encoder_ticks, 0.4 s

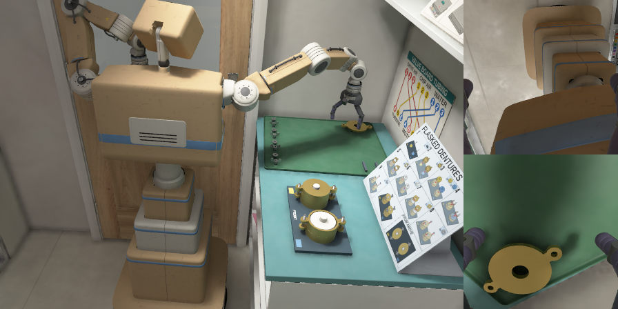R joints -41 126 -14 49 -50 59 29, 295 -724 68, 0 0 -100, 58 81 0, 106, tips 0 -61 146, 0 61 147. L joints 139 19 -80 140 -65 46 -44, 186 128 172, 0 0 -100, 0 -100 0, 126, tips 0 75 146, 0 -74 147. Torso joints 432. Base. Camera -1208 -296 895, 82 3 -57, 7 -100 4
1579,3481,1886,2606,1483,2715,2373,106,0,-61,146,0,61,147,3633,2268,1139,3644,1314,2568,1547,126,0,75,146,0,-74,147,432,0,0,2048

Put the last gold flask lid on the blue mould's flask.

1591,3482,1885,2617,1475,2707,2371,105,0,-62,146,0,60,146,3633,2274,1142,3651,1316,2569,1551,126,0,75,146,0,-74,147,432,42,-64,2047
